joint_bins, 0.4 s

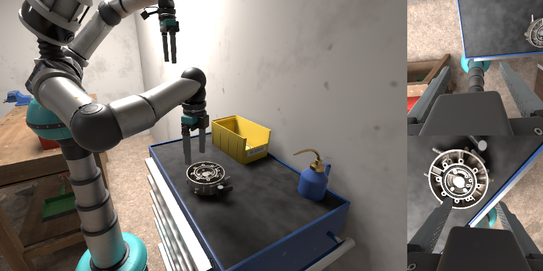R joints 50 74 -42 108 -97 102 -94, 352 -353 139, -1 -1 -100, -84 -55 1, 73. L joints 138 3 -114 63 -40 97 -127, 400 -28 399, 0 0 -100, 0 -100 0, 80. Torso joints 382. Camera 123 -860 461, 41 81 -42, 89 -46 -1

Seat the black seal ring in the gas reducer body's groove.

141 130 136 144 143 147 144 254 128 128 128 128 128 128 128 255 128
